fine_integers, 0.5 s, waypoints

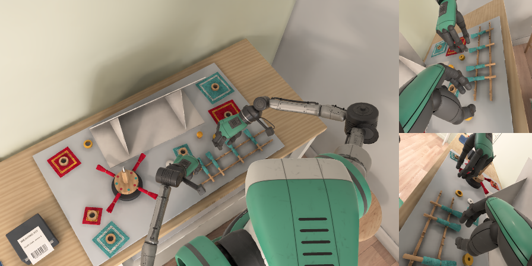R 407 -189 901, -1 16 -99, 17 97 16, 27, tips 15 26 125, 24 68 126, 6 68 125, -10 41 66, -21 39 59. L 364 -5 919, -5 -7 -100, -46 89 -3, 28, tips 15 -25 124, 24 -68 126, 6 -68 125, -10 -41 66, -21 -39 60. Base. Camera -45 374 2261, 35 -33 -88, -57 -82 8
40680,-18886,90079,-2593,-30960,-2488,2686,1465,2576,12482,2362,6756,12577,630,6770,12485,-955,4067,6608,-2120,3926,5946,36401,-508,91914,7273,-29849,805,2759,1469,-2535,12410,2381,-6774,12565,637,-6815,12529,-980,-4054,6566,-2114,-3875,5989,0,0,0

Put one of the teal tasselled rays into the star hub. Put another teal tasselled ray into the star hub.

38077,-23720,87922,56,-31320,-1843,2729,1460,2580,12485,2359,6751,12578,628,6776,12483,-957,4070,6624,-2119,3862,5989,37747,-9680,88435,178,-31442,1904,2783,1454,-2548,12409,2366,-6831,12575,638,-6798,12523,-983,-4059,6564,-2089,-3867,5993,6,-5,-4
